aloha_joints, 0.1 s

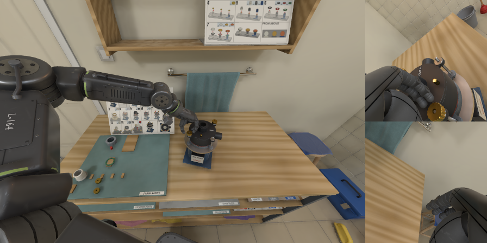R joints 27 106 -3 120 97 -70 29, 419 -385 383, 0 0 -100, 100 0 0, 81, tips 13 -10 103, 18 89 104, 3 90 105, -11 90 102, -24 88 86. L joints 120 48 -124 115 103 -36 1, 484 112 237, 0 0 -100, -53 85 0, 29, tips 13 -18 105, 19 -60 105, 5 -60 106, -8 -34 55, -18 -33 49. Torso joints 717. Base. Head 18 42. Camera 132 25 614, 71 23 -67, 31 -95 0
[2.103, 0.846, -2.170, 2.008, 1.799, -0.622, 0.017, 0.36, 0.013, -0.018, 0.105, 0.019, -0.060, 0.105, 0.005, -0.060, 0.106, -0.008, -0.034, 0.055, -0.018, -0.033, 0.049, 0.465, 1.844, -0.058, 2.086, 1.695, -1.229, 0.510, 1.00, 0.013, -0.010, 0.103, 0.018, 0.089, 0.104, 0.003, 0.090, 0.105, -0.011, 0.090, 0.102, -0.024, 0.088, 0.086, 0.717, 0.000, 0.000, 0.000, 0.313, 0.731]

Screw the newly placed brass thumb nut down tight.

[2.096, 0.835, -2.195, 2.014, 1.772, -0.590, 0.037, 0.35, 0.013, -0.018, 0.105, 0.020, -0.060, 0.105, 0.005, -0.060, 0.105, -0.008, -0.034, 0.055, -0.018, -0.034, 0.049, 0.467, 1.843, -0.061, 2.087, 1.693, -1.229, 0.511, 1.00, 0.013, -0.010, 0.103, 0.018, 0.089, 0.104, 0.003, 0.090, 0.105, -0.011, 0.090, 0.102, -0.024, 0.088, 0.086, 0.717, 0.000, 0.000, 0.001, 0.313, 0.731]
